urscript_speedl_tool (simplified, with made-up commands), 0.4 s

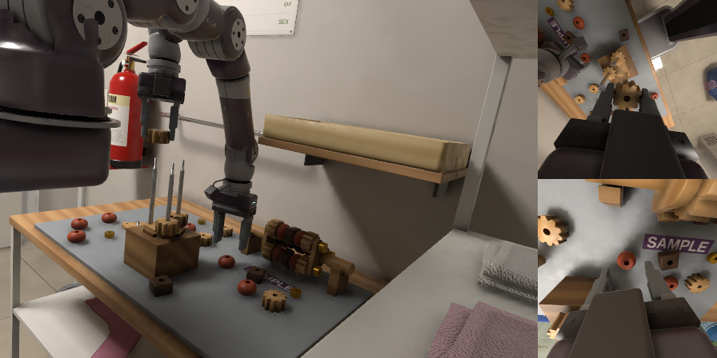R -48 323 830, 0 100 0, 93 0 -38, 60. L -230 85 783, 4 99 -13, -96 0 -27, 46. Base. Camera 405, 3 19 98, 99 -14 0

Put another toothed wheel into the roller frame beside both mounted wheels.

right: speedl(in_tool([0.000, -0.003, 0.079, 0.00, 0.00, 0.00]), a=5)
right: rq_move(92)
left: speedl(in_tool([-0.037, 0.000, 0.072, 0.00, 0.00, 0.00]), a=5)
left: rq_move(140)
set_base([0.000, 0.000, 0.000])
